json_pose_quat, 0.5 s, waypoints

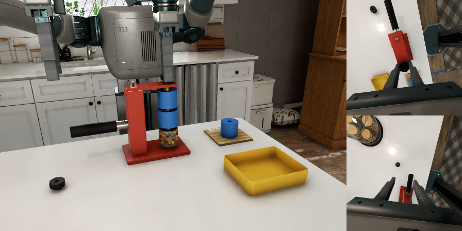R 633 -240 271, 0 0 -100, -100 -9 0, 64. L 560 34 228, 0 0 -100, -100 3 0, 32. Base. Camera 1287 -101 388, -92 19 -35, 21 98 -2
{"right": {"position": [0.633, -0.240, 0.271], "rotation": [0.001, 0.740, -0.673, -0.001], "gripper": 0.064}, "left": {"position": [0.560, 0.034, 0.228], "rotation": [0.000, -0.695, 0.719, 0.001], "gripper": 0.032}, "base": [0.000, 0.000, 0.000]}

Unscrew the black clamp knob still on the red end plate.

{"right": {"position": [0.633, -0.240, 0.270], "rotation": [0.000, 0.740, -0.672, -0.001]}, "left": {"rotation": [0.001, -0.597, 0.802, 0.001], "gripper": 0.046}}
